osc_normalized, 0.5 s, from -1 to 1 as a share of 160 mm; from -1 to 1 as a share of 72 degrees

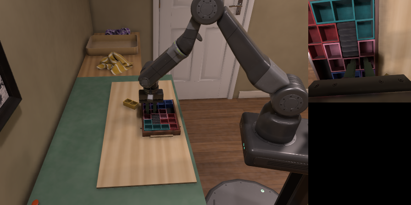R 588 -94 34, 0 0 -100, 97 26 0, 20. Base. Camera 394 816 746, 16 -80 -57, -98 -20 0

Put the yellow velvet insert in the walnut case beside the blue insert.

[0.016, -0.009, 0.163, 0.000, 0.002, -0.007, 0.64, 0.000, 0.000, 0.000]
